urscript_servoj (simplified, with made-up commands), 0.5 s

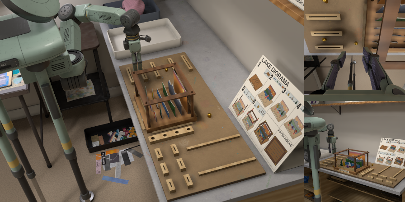R joints -79 111 65 130 58 94 -48, 539 36 178, 0 0 -100, -15 -99 0, 47. Torso joints 617. Base. Camera 117 -1370 1126, 25 73 -63, 92 -39 -9
servoj([-1.3833, 1.9424, 1.1332, 2.2699, 1.0058, 1.6428, -0.8429])
rq_move(156)
set_torso([0.617])
set_base([0.000, 0.000, 0.0000])

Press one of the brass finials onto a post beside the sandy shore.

servoj([-1.3760, 1.8567, 1.3645, 2.3939, 1.2272, 1.4944, -0.8887])
set_base([0.000, 0.000, 0.0001])
